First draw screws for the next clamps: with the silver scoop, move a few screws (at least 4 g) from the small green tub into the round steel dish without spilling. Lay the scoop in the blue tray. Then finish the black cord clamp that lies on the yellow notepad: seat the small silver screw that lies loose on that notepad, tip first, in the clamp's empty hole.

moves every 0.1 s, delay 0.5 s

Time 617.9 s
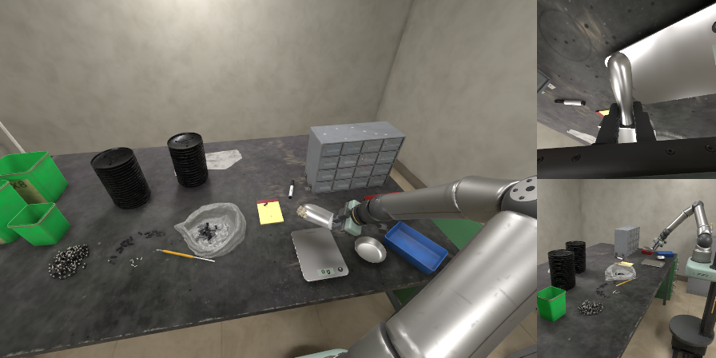C540 R565669378463583543461528412017e595554289

R550511477498508497500
R548510481497505496500
R548510484497503495500e502502500
R546509486496501495500
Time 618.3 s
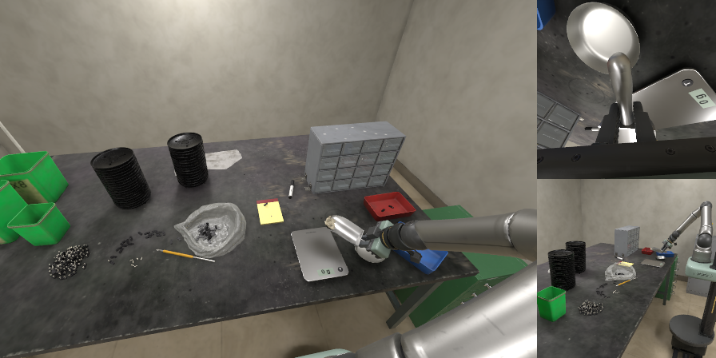C540 R591674361477583551439529426017e602555274

R539508489496500496500
R532506491497500496500
R523504493498500497500
R514503496499500498500
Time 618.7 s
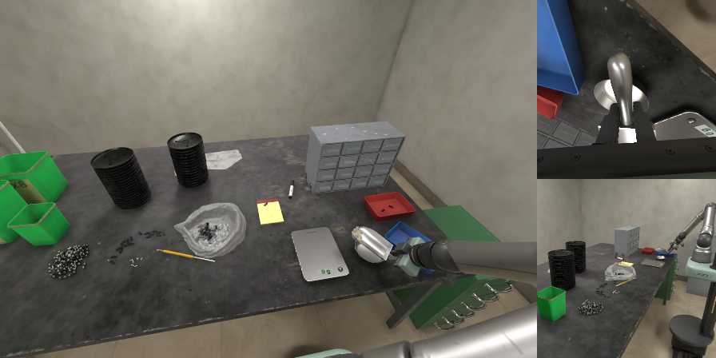C540 R610678353486586550434529430017e604557269

R506502498
R502500500
hold
hold
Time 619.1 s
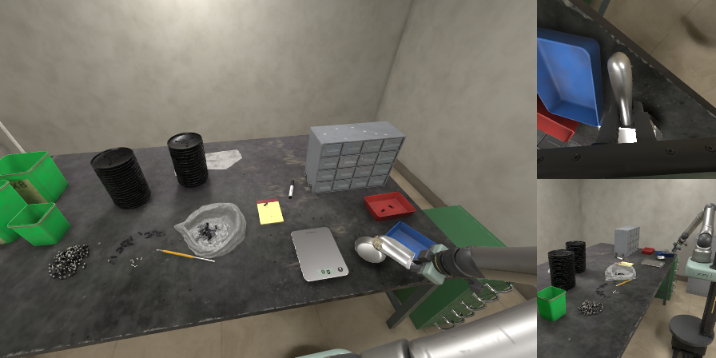C540 R627682348492589545436530429017e605559271

hold
hold
R499497500498500498500
R499494500494500495500
